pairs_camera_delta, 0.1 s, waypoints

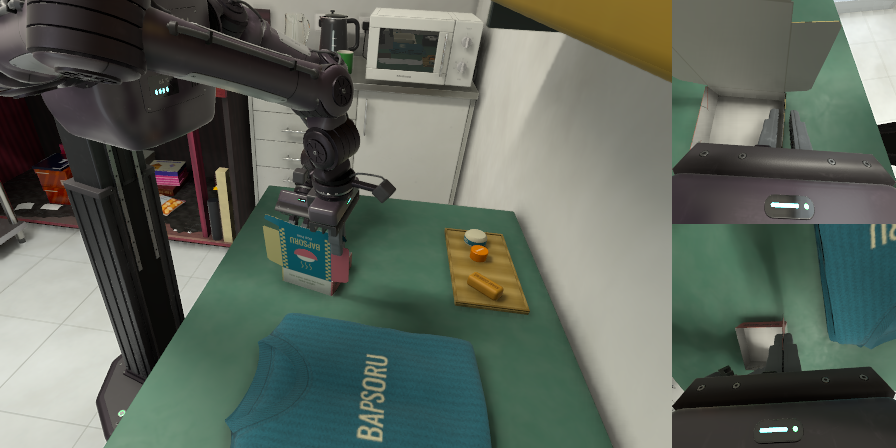R 3 41 749, 5 78 62, -37 59 -72, 0. L -92 57 875, -27 96 -10, -93 -23 30, 14. Base. Camera 568, 4 -84 -53

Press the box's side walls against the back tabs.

R: position x=+0 y=+0 z=+0 rotation rx=-0.3 ry=-0.3 rz=+0.5 | L: position x=+91 y=+2 z=-34 rotation rx=+0.5 ry=+0.4 rz=+0.4 grip=+6 | base forward=+0 left=+0 turn_left=+0.0
